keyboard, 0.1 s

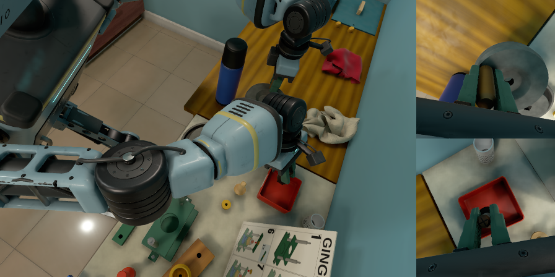R 249 559 205, 34 88 -33, -69 0 -72, 14. L 227 496 455, 1 100 1, -20 1 -98, 20. Base. Camera 665, 7 87 48, 100 -8 0

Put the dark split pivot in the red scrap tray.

R> f2 x14 L> x20
